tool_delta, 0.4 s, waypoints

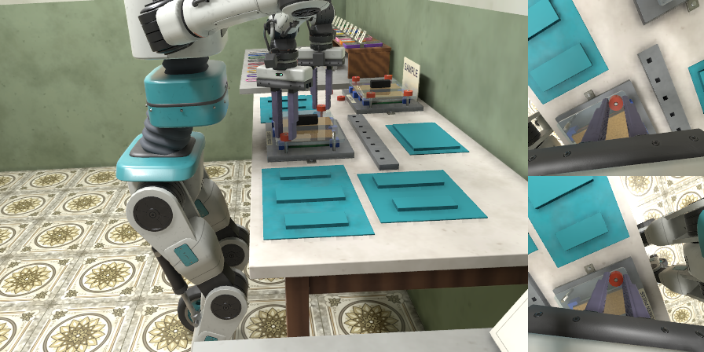R 37 371 1119, 0 100 0, -86 0 51, 27. L 155 370 1372, 0 100 0, 95 0 -31, 28. Base. Camera 437, -2 40 92, 100 5 0

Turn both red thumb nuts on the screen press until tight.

R500500500500500603496 L500500500500500602494 B500500500
